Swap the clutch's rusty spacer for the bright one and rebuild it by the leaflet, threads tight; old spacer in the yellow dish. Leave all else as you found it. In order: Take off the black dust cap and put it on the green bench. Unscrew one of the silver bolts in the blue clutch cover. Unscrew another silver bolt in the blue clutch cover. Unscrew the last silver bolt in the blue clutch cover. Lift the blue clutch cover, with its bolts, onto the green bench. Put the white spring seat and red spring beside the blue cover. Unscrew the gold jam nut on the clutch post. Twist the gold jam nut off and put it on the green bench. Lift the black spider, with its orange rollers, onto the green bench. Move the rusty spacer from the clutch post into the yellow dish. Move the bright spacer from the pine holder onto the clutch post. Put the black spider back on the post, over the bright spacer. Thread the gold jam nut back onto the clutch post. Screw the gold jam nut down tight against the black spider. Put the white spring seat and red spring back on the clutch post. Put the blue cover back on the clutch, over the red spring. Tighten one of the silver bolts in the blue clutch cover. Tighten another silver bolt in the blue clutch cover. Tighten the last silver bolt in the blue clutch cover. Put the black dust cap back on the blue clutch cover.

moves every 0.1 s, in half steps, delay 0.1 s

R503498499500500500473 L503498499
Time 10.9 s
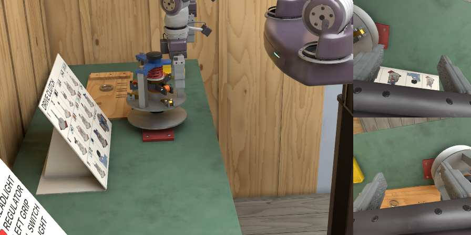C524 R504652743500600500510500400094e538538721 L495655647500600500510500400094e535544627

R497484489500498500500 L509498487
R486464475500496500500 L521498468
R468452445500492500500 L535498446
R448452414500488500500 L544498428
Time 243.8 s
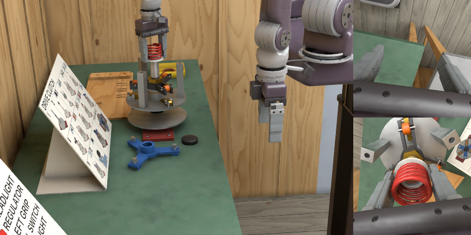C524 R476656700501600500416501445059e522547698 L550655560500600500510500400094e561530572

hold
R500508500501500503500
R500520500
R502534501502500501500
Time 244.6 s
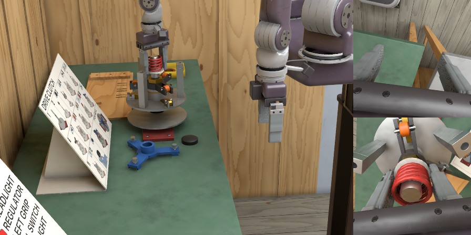C524 R476667700501600501416501445059e518554698 L550655560500600500510500400094e561530572

R502524501
R502510501
hold
hold
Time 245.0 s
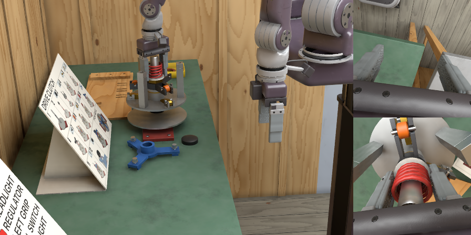C524 R475672700500600501416500445059e515558698 L550655560500600500510500400094e561530572

hold
R502502501499500502513
hold
hold
hold
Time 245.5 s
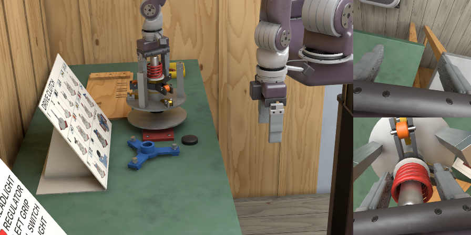C524 R475672700500600500416500445072e515558698 L550655560500600500510500400094e561530572

R503482499
R502458501
R500434500
R503416499
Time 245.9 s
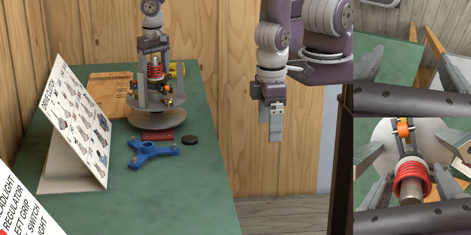C524 R475668700499600500416499445072e517555698 L550655560500600500510500400094e561530572

R502412496501496498500
R501422489501488498500
R498446465499468497500
R494470429498446499500
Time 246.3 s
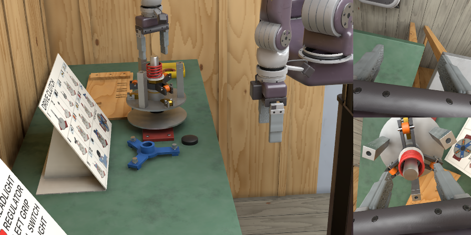C524 R475650698499600501420500440072e525543695 L550655560500600500510500400094e561530572

R490494398500428500490
R489514382500416500500
R489534379498412499500
R489550382498412499500
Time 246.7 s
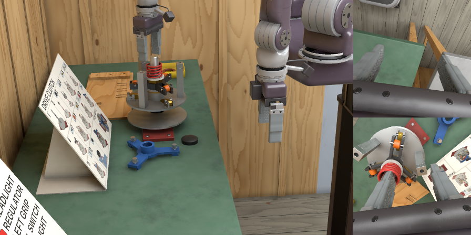C524 R473649680499600501456501410062e524544686 L550655560500600500510500400094e561530572

R489564391498410499500
R491578401497410501500
R492592415497410501500
R494606429497410501500
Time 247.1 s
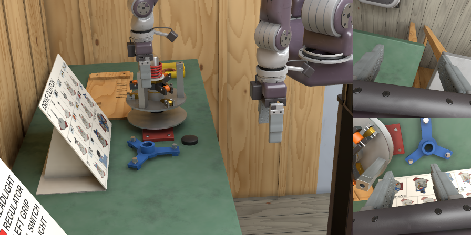C524 R471665654500600501528501404062e516561669 L550655560500600500510500400094e561530572

R496614451497412501500
R500620475497414501500
R502610492499424502500
R503584504498442504500
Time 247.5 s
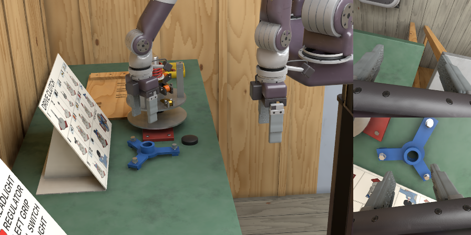C524 R470689644501600501580500439062e511582663 L550655560500600500510500400094e561530572

R503550508498464504500
R501522507499484502500
hold
hold
